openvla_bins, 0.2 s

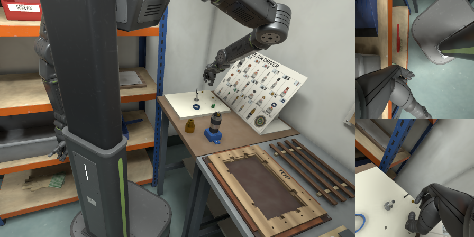R 151 -175 1135, -10 83 55, -35 -55 76, 11, tips 14 22 90, 15 56 91, 5 36 62, -8 33 56, -18 33 50. L -547 176 1008, -41 86 -31, -4 -36 -93, 81, tips 13 10 103, 18 -89 104, 3 -90 105, -11 -90 102, -24 -88 86. Base. Camera 1375, 9 -83 -55

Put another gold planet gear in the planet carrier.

127 126 164 125 148 142 36 128 128 128 128 128 128 128 128 128 128 128 128 128 128 128 128 128 128 128 128 128 255 128 128 128 128 128 128 128 128 128 128 128 128 128 128 128 128 128 128
